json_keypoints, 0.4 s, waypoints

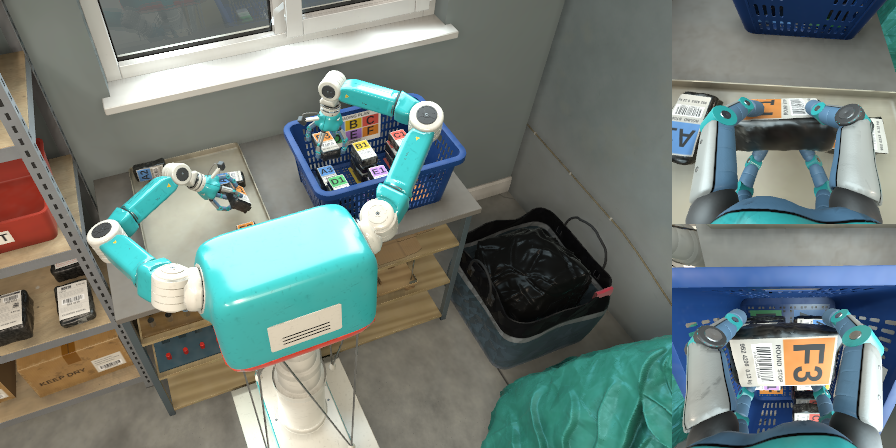R 456 -279 265, 0 10 -99, 69 -72 -7, 100, tips 0 -59 124, 60 0 123, 0 54 124, -56 0 124. L 511 35 100, -1 -71 -71, -67 -52 53, 62, tips 0 39 123, 37 0 123, 0 -36 123, -35 0 123. Base. Camera -848 212 1447, 62 -25 -75, -37 -93 0
{"right": {"points": [455.0, -291.5, 384.5, 414.1, -236.0, 269.4, 497.0, -321.9, 260.8], "thumb": [0.0, -58.9, 124.3], "index": [59.6, 0.0, 123.2], "middle": [0.0, 54.2, 123.8], "ring": [-55.7, 0.0, 123.7]}, "left": {"points": [512.1, 119.5, 185.2, 483.1, 13.6, 122.0, 538.0, 55.7, 78.8], "thumb": [0.0, 39.1, 122.9], "index": [37.1, 0.0, 122.9], "middle": [0.0, -35.9, 123.0], "ring": [-34.5, 0.0, 122.8]}, "base": [0.0, 0.0, 0.000]}

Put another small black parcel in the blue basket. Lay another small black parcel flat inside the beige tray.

{"right": {"points": [433.3, -402.7, 345.3, 397.5, -352.9, 229.6, 469.4, -428.9, 222.2], "thumb": [-1.0, -47.1, 125.3], "index": [38.6, -5.0, 123.2], "middle": [-4.0, 39.2, 123.8], "ring": [-34.8, -4.0, 123.7]}, "left": {"points": [516.2, 114.7, 179.0, 490.9, 11.3, 114.3, 539.4, 42.7, 80.0], "thumb": [0.0, 27.7, 119.9], "index": [16.1, -2.0, 116.9], "middle": [0.0, -13.2, 115.4], "ring": [-13.5, -2.0, 115.8]}}
